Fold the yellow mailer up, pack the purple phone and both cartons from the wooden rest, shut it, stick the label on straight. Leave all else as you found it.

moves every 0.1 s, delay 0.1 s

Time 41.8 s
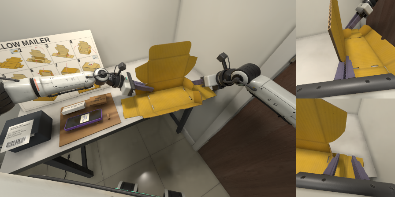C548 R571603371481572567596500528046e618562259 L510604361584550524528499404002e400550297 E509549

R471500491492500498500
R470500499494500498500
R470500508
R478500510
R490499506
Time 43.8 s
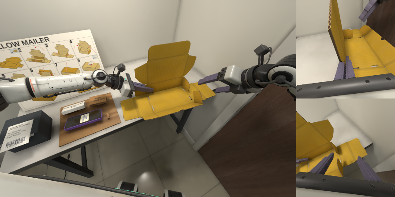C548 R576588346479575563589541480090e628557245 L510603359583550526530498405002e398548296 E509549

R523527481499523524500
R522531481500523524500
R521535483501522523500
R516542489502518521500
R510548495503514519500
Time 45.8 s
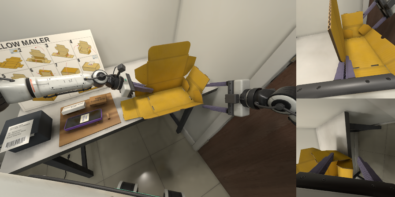C548 R570597341465567565505571430090e631562231 L510604359583550525530498405002e398548296 E509549

R486489515484504494500 L502501508501501501500
R489492524488500493500 L504500509500502500500
R490493527493495495500 L505499508500503500500
R490496525498489495500 L505500507500503500500
R490499520501484494500 L506500507500504500500
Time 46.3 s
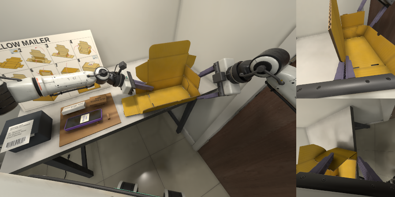C548 R564591351472582550511554417090e621562255 L510604364583550524529499404002e401550298 E509549

R492502513500483492500 L506499506
R494504509496483491500 L506499506500504500500
R495506508494484490500 L506500507500505500500
R495507508493486489500 L506500507500505500500
R496508506491487487500 L506499505500505500500
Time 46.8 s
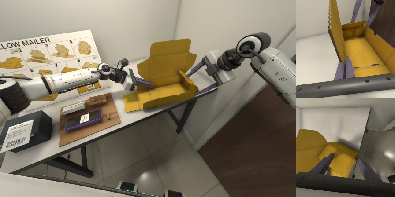C548 R561592357473590535543544421091e613556268 L512604369584550521525499403002e406553300 E509549

R497509506490489486500 L506499505
R498510506488491487500 L506500506500504500500
R498512505486493487500 L506500505500505500500
R499515503486497487500 L505500502
R498519500488504488500
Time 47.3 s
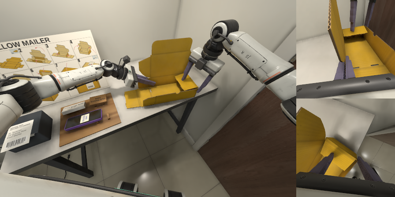C548 R560597359493599509563511423091e595546284 L514604374585550518521500402002e412554303 E509549

R496520499494516490500
R493522498499526492500
R491523499502530494500
R494520500503529494500
R507512504502518495500
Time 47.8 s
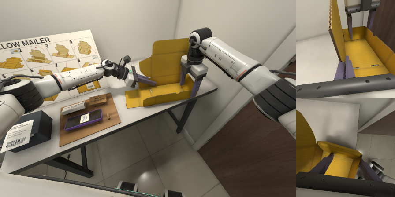C548 R557606358509600501530498404091e581545289 L514604373585550517520499402002e413554303 E509549

R519504507500507498500
R528501509
R532501509
R528502506
hold
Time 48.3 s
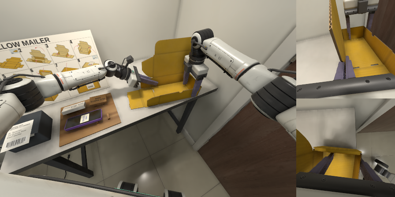C548 R562606362509600501523499403090e579544290 L517604374584550519523499403003e414554303 E509549

R516504501500504496500
R513504501
R512507500
R511510500
R510513499
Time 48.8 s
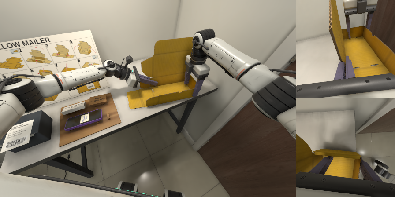C548 R563607362510599502522499403090e580544290 L516604374584550519523499403003e414554303 E509549

R510514498
R510510499
R509504500
R504502498
R497500495
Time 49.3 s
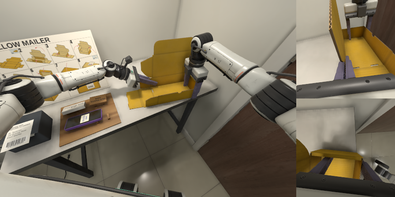C548 R562609361511599501521499402090e580546289 L516604374585550518522499402002e414554303 E509549

R491498494
R487496494
R490497496
hold
hold
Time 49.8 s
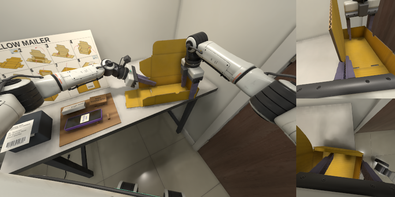C548 R558608359513599501519498402090e579546289 L514604373585550516519499402002e414554303 E509549

hold
R495496494504513506500
R492492489509524511500
R496492488509520511500
R499494491507508508500
R506498496505489503500
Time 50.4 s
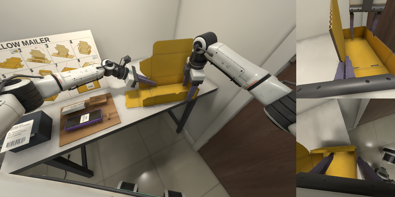C548 R555605355502600510495510401090e591551285 L514604373585550516519499402002e413555303 E509549

R512500499504473498500
R514501500504467496500
R514501502505466496500
R513500505505466495500
R510500507505466493500
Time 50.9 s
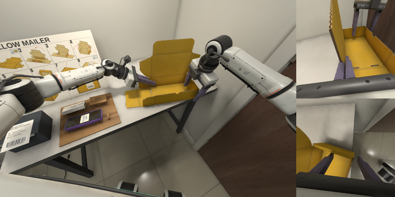C548 R561605355497598519538518409090e601552279 L514604373585550516519499402002e414554303 E509549

R509500509506466493500
R508500510506466493500
R506498510506467492500
R502497511507468492500
R498497512509468491500
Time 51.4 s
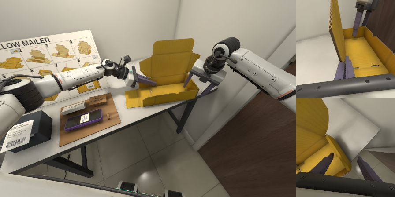C548 R566604360496596528590516459090e606550276 L514604373585550516519499402002e414554303 E509549

R496497512509468490500
R494496512509468490500
R494496511509470491500
R497498507506481494500
hold
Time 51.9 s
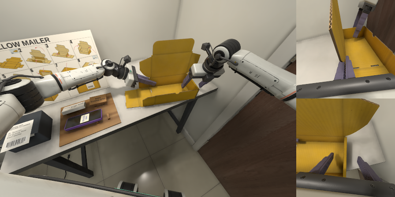C548 R564603366493592539599502514090e607549276 L514604373585550516519499402002e414554303 E509549

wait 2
R500500500500500500460 L500500500500500500540
R500500500500500500460 L500500500500500500540
R500500500499500500460 L500500500500500500540
L500500500500500500540
R499500500500500500460 L500500500500500500540
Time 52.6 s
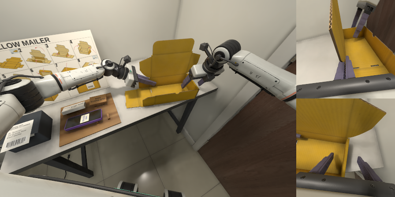C548 R564603366493591540598499519084e607549276 L514604373585550516519499402002e414555303 E509549

R499500500500500500460 L500500500500500500529
R500500500500500500460
R500500500500500500460
R500500500500500500467
hold
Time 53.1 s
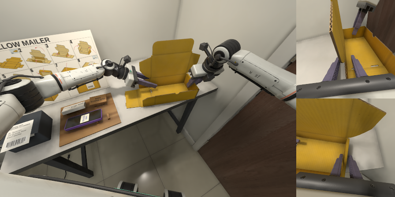C548 R563603366493592540598500519011e607549276 L514604373585550516519499402046e414555303 E509549

hold
hold
hold
hold
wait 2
L491494498
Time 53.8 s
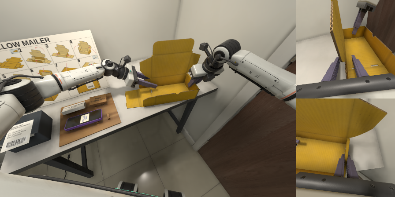C548 R563603366492592540598500519009e607549276 L514604373585550516519499402046e414555303 E509549

L475485495
L464479493
L461478492
L463478492499499501500e470481485
L466480492497495503500e471478484
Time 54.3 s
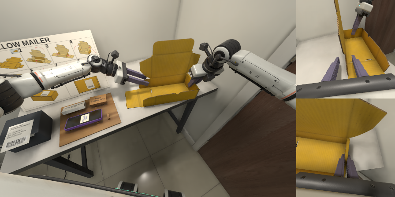C548 R563603366492592539598500519009e607549276 L499595370585550517520499402046e398547296 E509549

R498500500500503500500 L473486492495491505500e475479484
R494500502500507500500 L482492492494489506500e481478487
R490500504500509500500 L488495493493487507500
R490500504501510500500 L490497494492487507500
R490500504501510500500 L492498495492487507500
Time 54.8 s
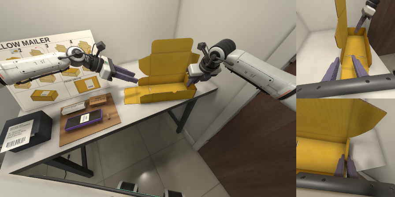C548 R561603367496592540599500511009e605549278 L487589366576560526537494407046e389537291 E509549

R490500504500510500500 L494499495492486507500
R490500504500510500500 L494500495493486507500
R490500504500509500500 L494500494493486507500
R490500504500509500500 L495500494492485508500
R489500504500510500500 L495500493490483509500
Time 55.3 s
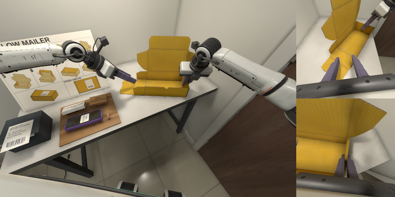C548 R555603370504592540600500490009e596548283 L483589363557574536563488423046e390524291 E509549

R492500503501508499500 L494500493489481510500
L493500493489479510500e518476510
R500500500500501500500 L493500492490478511500
L493500492490478511500
L492501492489479511500
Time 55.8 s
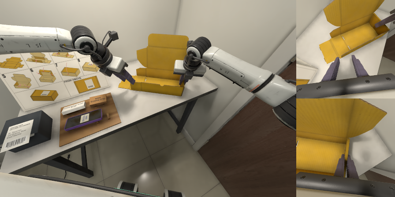C548 R552602371508591540598500481009e592548285 L480588359530588536587490451046e397514295 E509549

L493500492488479511500
L495499494491483509500
hold
hold
hold
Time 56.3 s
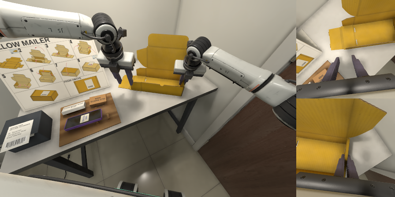C548 R552602371508592540598500481009e592548285 L477588356505596527598500481046e410508301 E509549

hold
L501516505
L501532510
L501537513e511516510
L502531515e512514509
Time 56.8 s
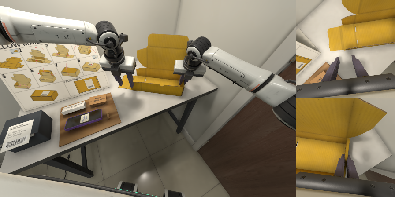C548 R552602371508592540598500481009e592548284 L477597359505596527598500481046e413513304 E509549

L504518522499501500500e515512509
L505506528498500500500
L512501527497500500500
L519502524497500501500
L524504520497500501500
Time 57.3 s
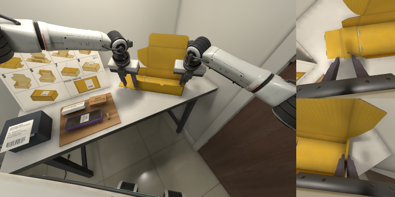C548 R552602371509591540598500479009e592548285 L480604370505597523598500481046e422518308 E509549

L528505514496500501500
L529504504496499501500
L531503494496500500500
L525501484
L519501479499500501500
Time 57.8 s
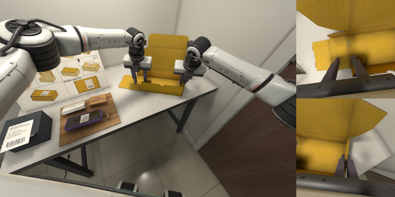C548 R552602370508591540598499481009e592548285 L495606375503599515598500480046e442524312 E509549

L510500486
L503501494
hold
hold
hold
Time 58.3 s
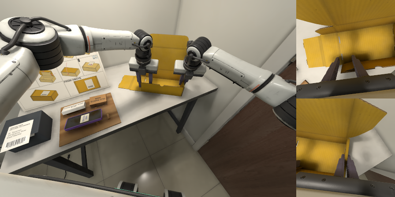C548 R552602370508591540598500482009e593548285 L500606369502599514598500481046e443523312 E509549

L498500502
L488500514501500500500
L479497524502500499500
L480483517
L486467506502500499500
